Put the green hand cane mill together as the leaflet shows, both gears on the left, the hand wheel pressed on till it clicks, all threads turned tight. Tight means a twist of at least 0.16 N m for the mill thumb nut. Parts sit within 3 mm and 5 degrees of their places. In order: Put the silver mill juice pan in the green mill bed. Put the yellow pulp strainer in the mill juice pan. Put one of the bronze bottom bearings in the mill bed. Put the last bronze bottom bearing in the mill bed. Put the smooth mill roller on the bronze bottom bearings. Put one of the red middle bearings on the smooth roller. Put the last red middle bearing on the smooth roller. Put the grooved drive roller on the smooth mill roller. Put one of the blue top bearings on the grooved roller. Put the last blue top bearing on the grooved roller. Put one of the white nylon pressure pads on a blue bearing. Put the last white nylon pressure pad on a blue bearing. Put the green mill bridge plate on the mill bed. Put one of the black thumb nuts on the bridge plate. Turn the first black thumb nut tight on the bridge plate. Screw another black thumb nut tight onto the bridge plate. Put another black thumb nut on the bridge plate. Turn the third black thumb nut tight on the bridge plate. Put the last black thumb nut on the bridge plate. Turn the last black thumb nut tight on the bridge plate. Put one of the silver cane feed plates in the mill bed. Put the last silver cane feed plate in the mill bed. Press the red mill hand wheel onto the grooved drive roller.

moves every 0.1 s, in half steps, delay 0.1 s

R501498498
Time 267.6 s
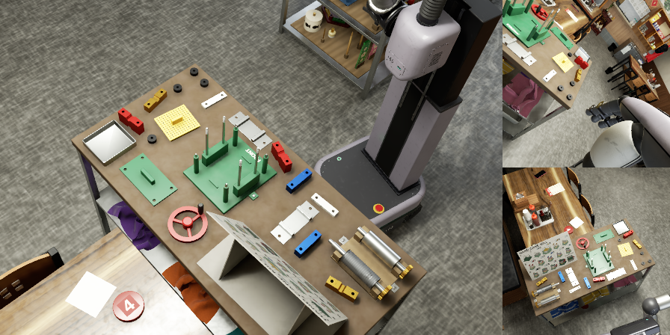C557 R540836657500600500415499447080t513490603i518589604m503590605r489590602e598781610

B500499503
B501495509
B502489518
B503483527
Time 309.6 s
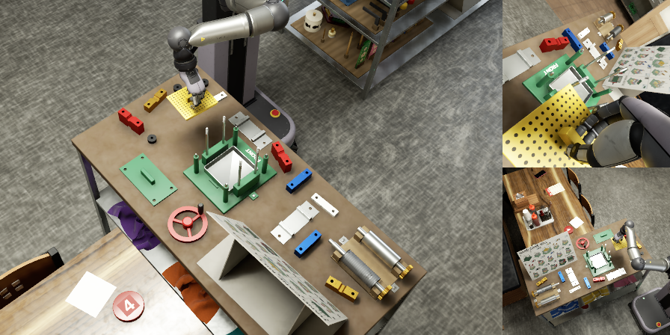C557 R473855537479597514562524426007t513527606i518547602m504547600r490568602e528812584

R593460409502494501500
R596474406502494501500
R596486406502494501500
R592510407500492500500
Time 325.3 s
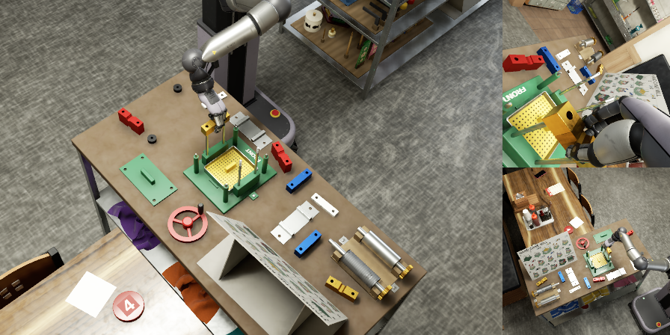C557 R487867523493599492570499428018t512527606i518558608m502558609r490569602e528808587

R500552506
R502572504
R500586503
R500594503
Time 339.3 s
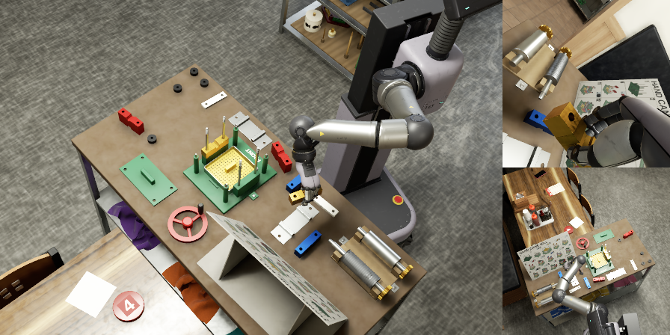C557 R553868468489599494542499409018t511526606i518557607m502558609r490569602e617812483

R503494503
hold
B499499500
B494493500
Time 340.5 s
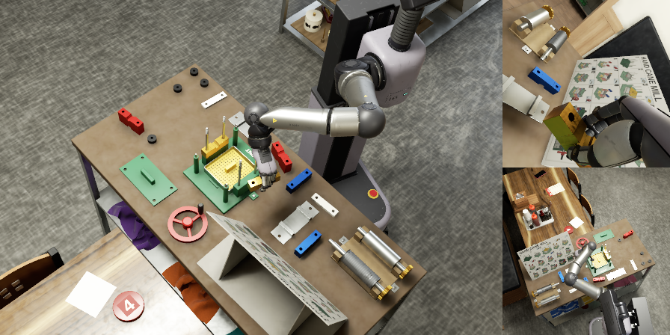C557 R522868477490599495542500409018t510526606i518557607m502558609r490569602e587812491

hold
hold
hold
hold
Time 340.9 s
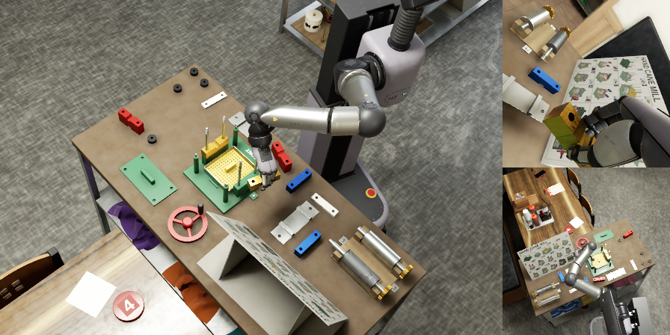C557 R524867477489599495542500409018t510526606i518557607m502558609r490569602e587812491

hold
hold
hold
hold
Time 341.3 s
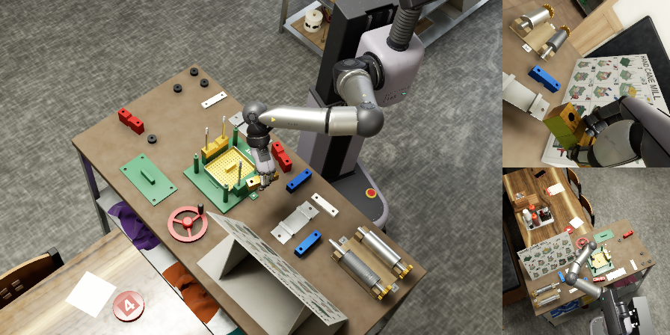C557 R523867477490599495542500409018t510526606i518557607m502558609r490569602e587812491

R502492507
R505478531500498500500e497470516
R510460559497494500500e494448529
R511444583494484500500e481420550
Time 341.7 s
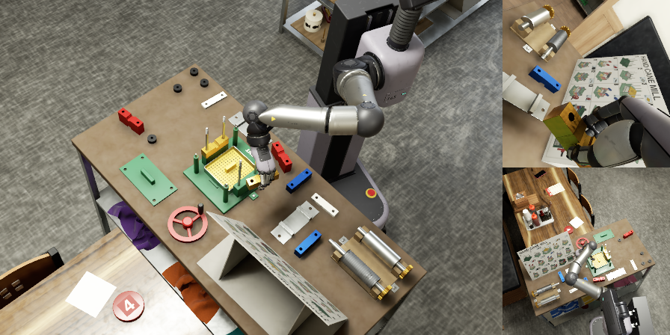C557 R523866479490599495542500409018t510526606i518557607m502558609r490569602e587808493

R505436593494472500500e466404571
R472438579493464499500e433406585
R441450560493464499500e407436576
R433482535494470500500e406476549
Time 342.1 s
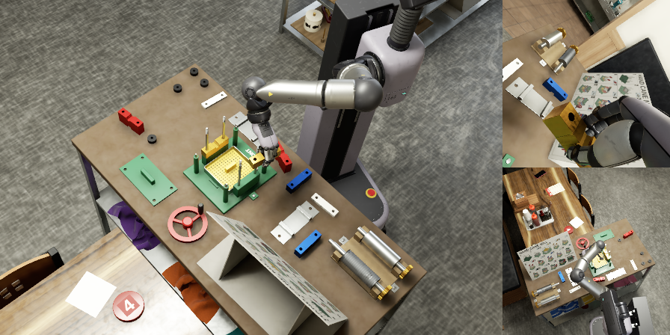C557 R522856493491599489557496418018t510526606i518557607m502558609r490569602e578793505

R449514517496478499500
R475520505497488500500
hold
hold
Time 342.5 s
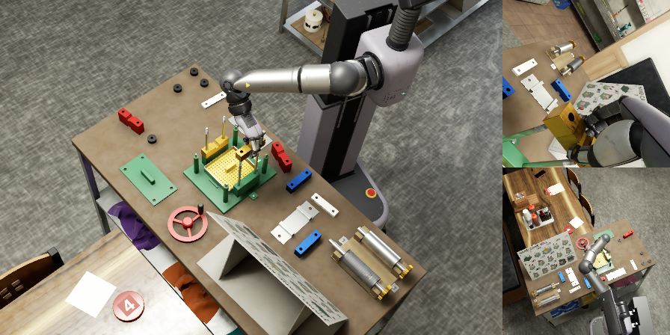C557 R513858496493599486566494425018t510526606i518557607m502558609r490569602e568794508

hold
hold
R503502497506500502500
R504510495509500505500
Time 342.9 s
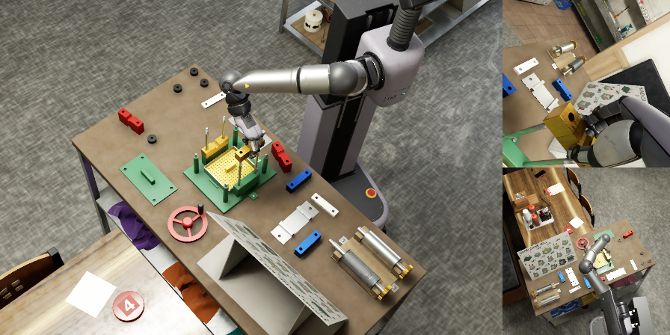C557 R513858496493599486566494425018t510526606i518557607m502558609r490569602e568794508

R505518497
R506520500
R503514503
hold
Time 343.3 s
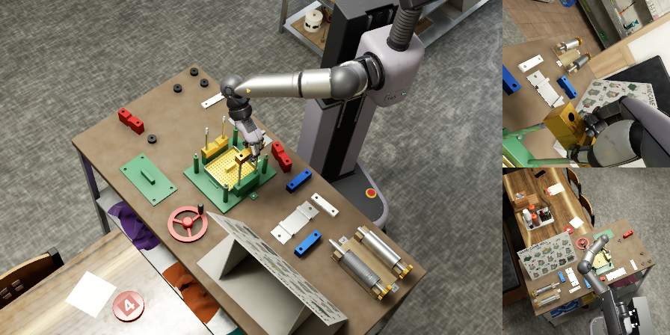C557 R513862496491599490566499425018t510526606i518557607m502558609r490569602e569795506

R502498501500500500500
hold
hold
R502504501
R503516503
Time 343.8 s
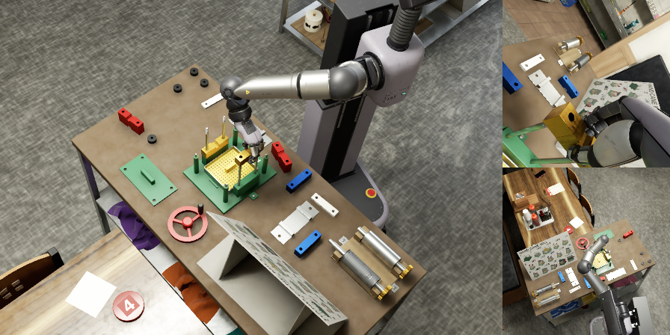C557 R513862496491599490566499425018t510526606i518557607m502558609r490569602e568795506

R503524503502500501500
R502528501
R503540500
R503556500
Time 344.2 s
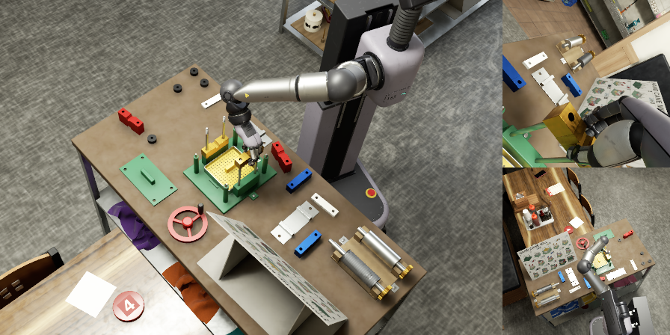C557 R513867496491599491566499425018t510526606i518557607m502558609r490569602e567797505

R502574501
R502586501
R502592501
R502590501
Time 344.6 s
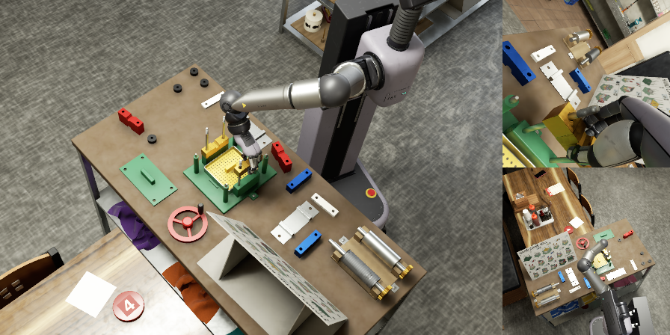C557 R513883496491599491566499425018t511526606i518557607m502558609r490569602e562802503

R502572501500500500500
R502552501
R503526500e480510504
hold
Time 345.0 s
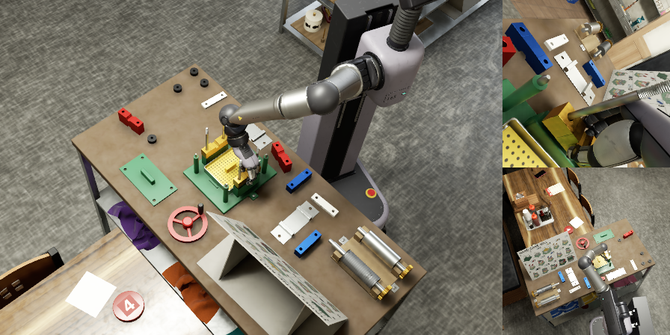C557 R513895496491599491566499425018t511526606i518557607m502558609r490569602e557807502

hold
R503496503
hold
hold
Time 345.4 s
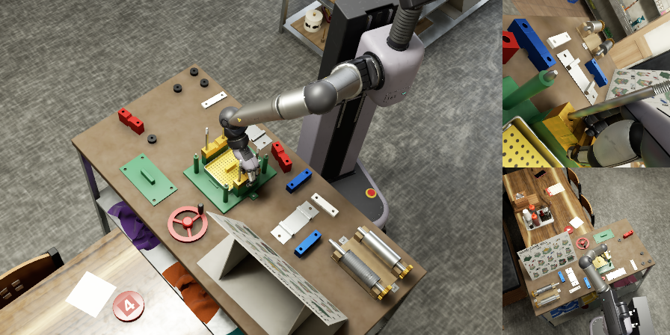C557 R513895496491599491566499425018t510526606i518557607m502558609r490569602e556806503

R502496501t502493500i500505500m500505500
Rt505478499i500512500m500511500
Rt509475498i500512500m500511500
R502500501t505480498i500510499m500509499
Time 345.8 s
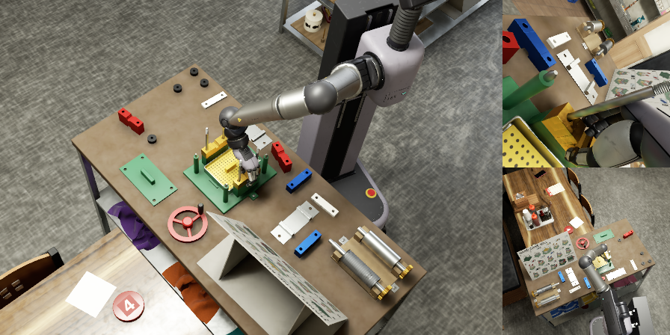C557 R513895496491599491566499425044t515510605i518567607m502566609r490569602e556806503

Rt499493499i500502499m501502498
Rt495502500m501499498
Rt496506500i499498499m501498498
hold
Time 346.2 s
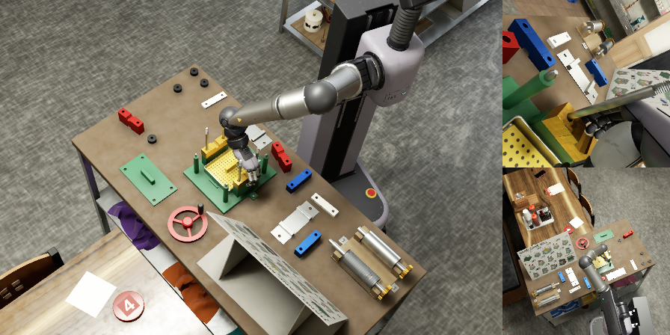C557 R513895496491599491566499425050t514505604i518568606m503568607r490569602e556806503

Rt499504500
hold
R503498500
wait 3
R502462501t500497500i500505499m500505499r500504500
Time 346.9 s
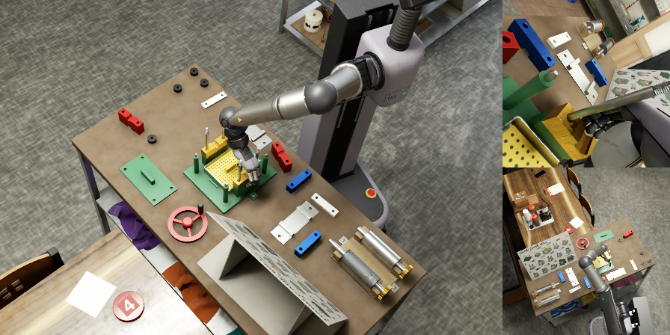C557 R513895496491599491566499425046t513509604i517568606m503567606r490569602e556806503

R502424501t500489500i500513499m500513499r500512500
R503390500i500512500
R504378501
R503372500
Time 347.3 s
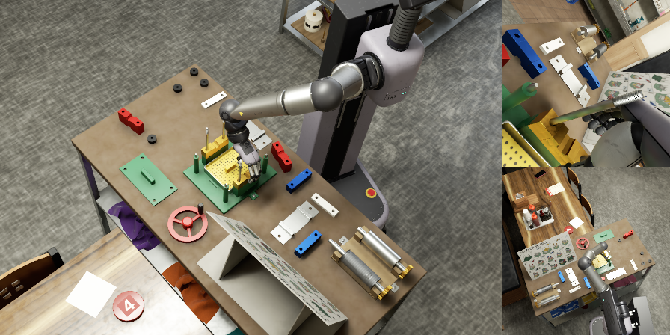C557 R513882496490599491566499425067t513500604i517580605m503579605r490580602e563801503

R507376498501498498500
R530398486501486498500
R557428473503472497500
R583466458503462497500e561482499
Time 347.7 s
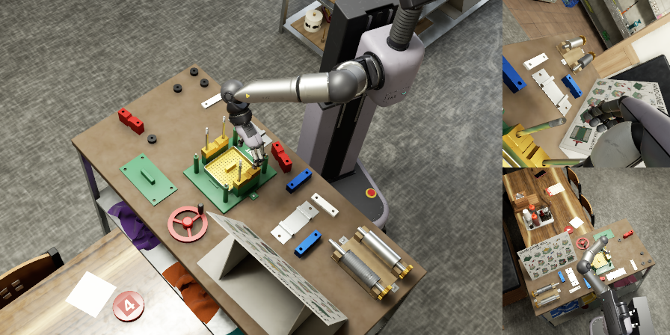C557 R517860494492599491572499430070t513498604i517581606m503580605r490581602e572795505

R595492450503456497500
R602510448503454497500
R603520446503454497500
R603524446504456498500
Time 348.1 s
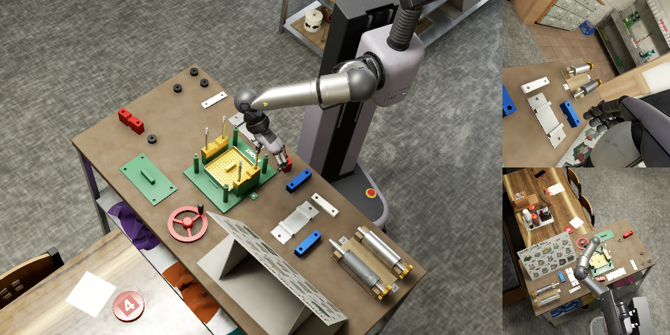C557 R535861485496599491588499452070t513498604i517581606m503580605r490581602e584794503

R602528448504456498500
R602528448504456498500
R601530449503454497500
R601532449501454498500
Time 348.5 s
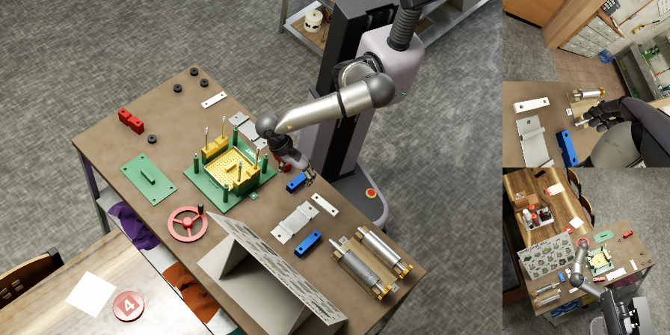C557 R550865476498600493597500474070t513498604i517581606m503580605r490581602e595797501

R601532449503454500500
R601534449503456500500
R601534449503456500500
R601536449503456500500
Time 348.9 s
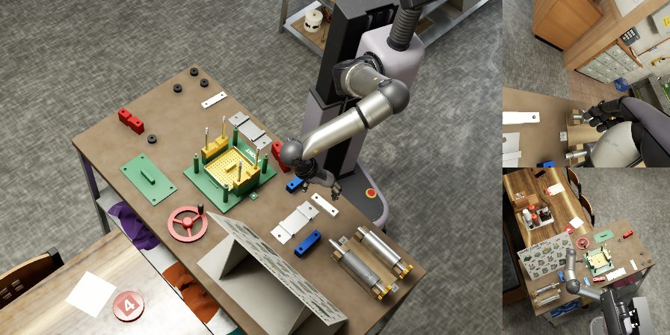C557 R568871467500600494600500502070t513498604i517581606m503580605r490581602e605801500

R601536449503456500500
R601538449503456500500
R600538451503456500500
R600540451503456500500
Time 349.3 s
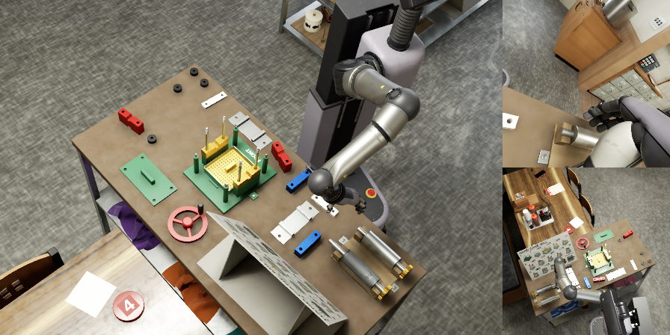C557 R588879456501600497594500533070t513498604i517581606m503580605r490581602e612808498

R597540451503456500500
R597544451502456501500
R593548453502456501500
R579556462502462501500
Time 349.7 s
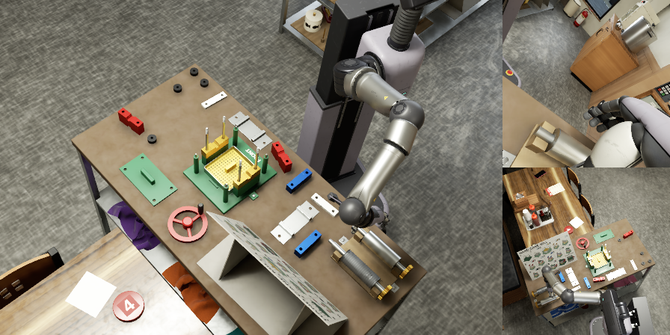C557 R603886448501600499584500554070t513498604i517581606m503580605r490581602e616818494

R559558474502470501500
R534542487500482500500
R515520495
R504504501
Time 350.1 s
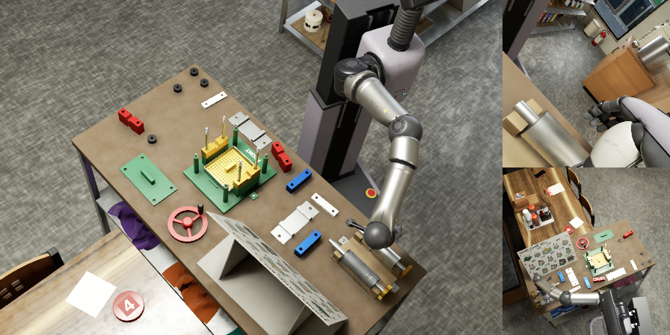C557 R613895444500600501573500568070t513498604i517581606m503580605r490581602e616826491

hold
hold
hold
R502516501499498502500
